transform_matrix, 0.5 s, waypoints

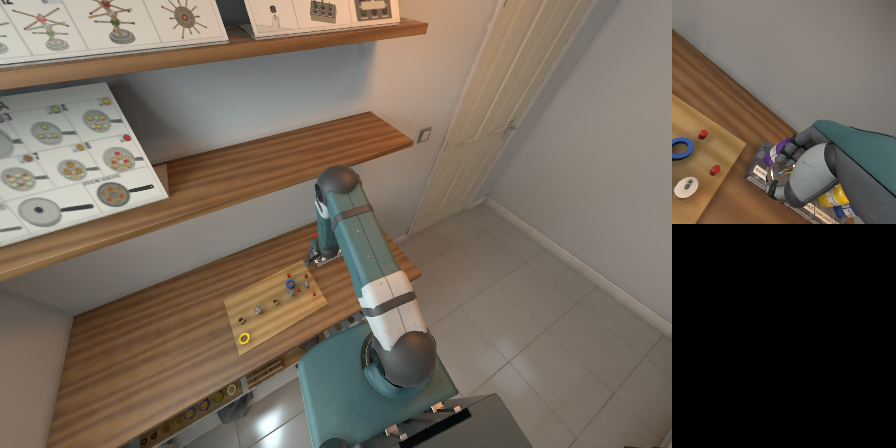R 563 45 183, -1 1 -100, 100 5 -1, 24, tips 16 27 124, 22 66 125, 4 67 126. Base. Camera 13 148 1059, 61 -21 -76, -33 -94 0
matrix: -0.050 0.999 -0.006 0.563 0.999 0.050 0.006 0.045 0.006 -0.006 -1.000 0.183; gripper: 0.024; thumb: 0.016 0.027 0.124; index: 0.022 0.066 0.125; middle: 0.004 0.067 0.126
base: 0.000 0.000 0.000

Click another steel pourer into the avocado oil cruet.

matrix: 0.079 0.997 -0.001 0.658 0.997 -0.079 0.005 -0.030 0.004 -0.001 -1.000 0.198; gripper: 0.010; thumb: 0.016 0.042 0.120; index: 0.020 0.057 0.123; middle: 0.004 0.061 0.124
